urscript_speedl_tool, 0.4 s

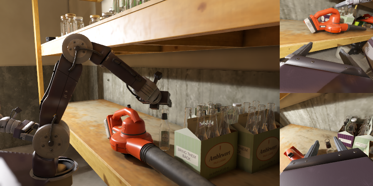R 96 193 1017, 31 37 87, 94 0 -34, 60. L -430 350 1057, 95 31 6, 4 8 -100, 110. Camera 1206, 0 14 99, 100 1 0

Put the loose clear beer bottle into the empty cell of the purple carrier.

speedl(in_tool([-0.032, 0.002, 0.104, 0.00, 0.00, 0.00]), a=5) # right
rq_move(140) # right
speedl(in_tool([0.000, 0.000, 0.000, 0.00, 0.00, 0.00]), a=5) # left
rq_move(0) # left
